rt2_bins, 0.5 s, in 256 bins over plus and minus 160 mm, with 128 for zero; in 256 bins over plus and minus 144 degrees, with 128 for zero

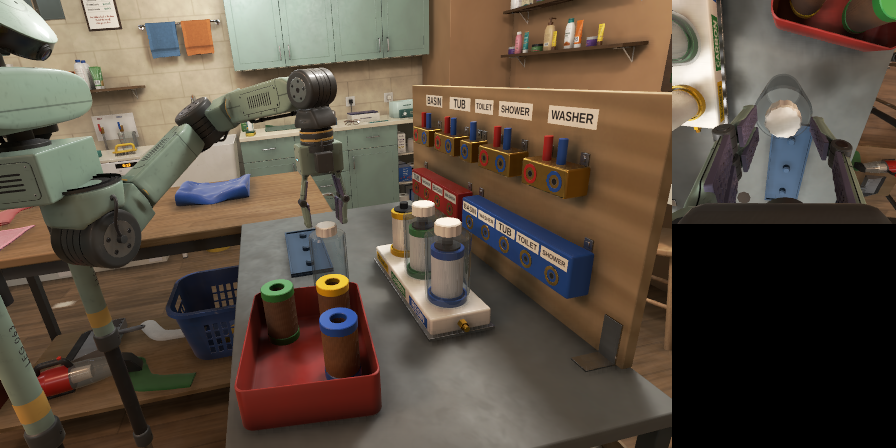R 653 20 166, 0 1 -100, -99 -16 0, 57. Base. Camera 597 -746 435, 9 93 -35, 99 -13 -9

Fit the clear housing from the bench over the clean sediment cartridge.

0 128 128 115 128 128 128 133 128 128 128
